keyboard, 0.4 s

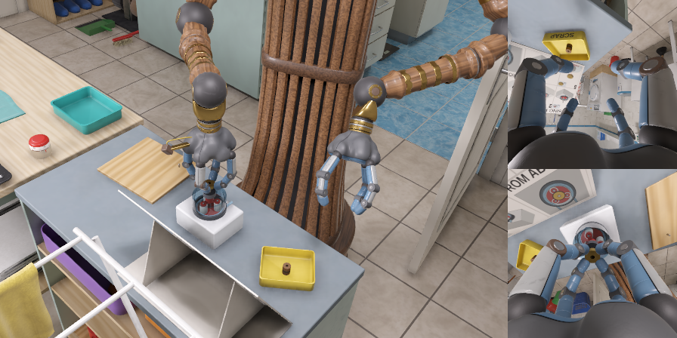R -68 902 1007, 0 100 0, 31 0 95, 24, tips 0 -22 178, 22 0 178, 1 22 178, -21 1 178. L 265 879 926, -21 76 -61, 77 52 38, 99, tips 0 59 179, 59 0 179, 0 -60 179, -59 0 178. Camera 1069, 3 64 76, 100 -5 0

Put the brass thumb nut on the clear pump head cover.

R> d1 f5 x15
